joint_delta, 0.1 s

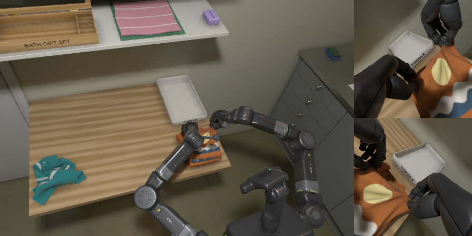R joints 126 29 -84 85 -100 72 -136, 662 -66 111, 1 9 -100, 96 28 4, 0, tips 16 44 122, 20 59 125, 4 58 125, -13 53 122, -28 55 109. L joints 112 32 -67 97 65 -76 44, 647 66 108, 15 -13 -98, -93 33 -18, 0, tips 16 -48 121, 21 -61 126, 4 -58 126, -13 -53 122, -28 -55 109. Torso joints 85. Base. Camera -48 537 1244, 56 -30 -77, -36 -93 9

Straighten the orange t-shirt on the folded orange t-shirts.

R503507504497506504488500t502522489i500484494m500493497r500500500l500500500 L505488500492499495504500t502481490i499518493m500509496r500499500l500500500 B500500500
